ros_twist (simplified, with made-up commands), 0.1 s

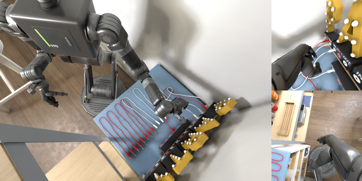R 263 -88 122, 4 69 -72, 53 -62 -57, 96, tips 15 -12 123, 21 106 124, 4 106 125, -13 107 122, -28 104 102. L 238 673 126, 16 42 -89, 79 -59 -14, 8, tips 17 -30 107, 18 -63 108, 6 -43 74, -10 -40 66, -21 -39 60. Base. Camera 449 380 940, -35 -1 -94, -12 99 3

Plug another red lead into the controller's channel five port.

right_twist: {linear: {x: 0.000, y: 0.000, z: 0.000}, angular: {x: 0.00, y: 0.00, z: 0.00}}
right_gripper: {position: 0.096}
right_thumb: {thumb_x: 0.000, thumb_y: 0.000, thumb_z: 0.000}
right_index: {index_x: 0.000, index_y: 0.000, index_z: 0.000}
right_middle: {middle_x: 0.000, middle_y: 0.000, middle_z: 0.000}
right_ring: {ring_x: 0.000, ring_y: 0.000, ring_z: 0.000}
right_little: {little_x: 0.000, little_y: 0.000, little_z: 0.000}
left_twist: {linear: {x: 0.104, y: -0.192, z: -0.034}, angular: {x: -0.07, y: -0.08, z: 0.02}}
left_gripper: {position: 0.007}
left_thumb: {thumb_x: 0.000, thumb_y: 0.000, thumb_z: 0.000}
left_index: {index_x: 0.000, index_y: 0.000, index_z: 0.000}
left_middle: {middle_x: 0.000, middle_y: 0.000, middle_z: 0.000}
left_ring: {ring_x: 0.000, ring_y: 0.000, ring_z: 0.000}
left_little: {little_x: 0.000, little_y: 0.000, little_z: 0.000}
cmd_vel: {linear: {x: 0.000, y: 0.000}, angular: {z: 0.00}}
